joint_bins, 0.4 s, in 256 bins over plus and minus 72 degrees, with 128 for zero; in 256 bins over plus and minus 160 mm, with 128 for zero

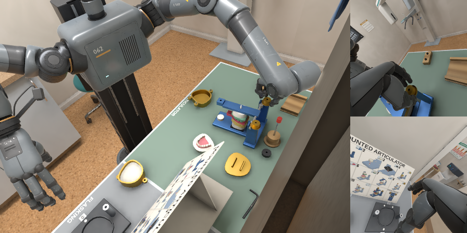R joints 44 131 -40 114 -67 53 -158, 469 -379 309, -1 0 -100, 98 -17 -1, 96, tips 17 -13 122, 29 106 123, 6 107 125, -18 107 121. L joints 108 36 -138 55 146 -104 173, 585 315 141, -6 -2 -100, 94 -34 -5, 32, tips 17 -22 123, 26 -71 125, 6 -71 125, -13 -40 67. Torso joints 662. Base. Camera 888 -260 766, -57 34 -75, 63 77 -14

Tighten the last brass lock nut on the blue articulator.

128 129 128 129 128 128 128 255 128 128 128 128 128 128 128 128 128 128 128 128 129 131 131 135 121 131 125 44 128 123 128 127 135 128 128 134 128 128 128 128 129 128 128 128
